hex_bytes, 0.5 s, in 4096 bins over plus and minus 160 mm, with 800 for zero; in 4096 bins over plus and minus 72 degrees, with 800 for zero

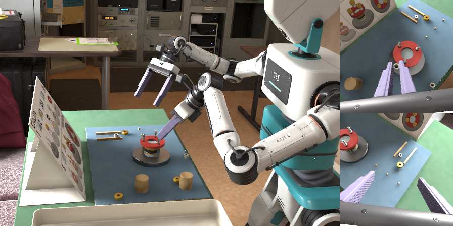R -50 616 1629, -42 82 -39, -68 0 73, 108. L 17 628 1331, -53 81 25, 43 0 90, 15. Base. Camera 766, 3 38 92, 100 -7 0

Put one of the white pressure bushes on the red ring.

80080080080080080027187489B82A7F1801808F04800800800
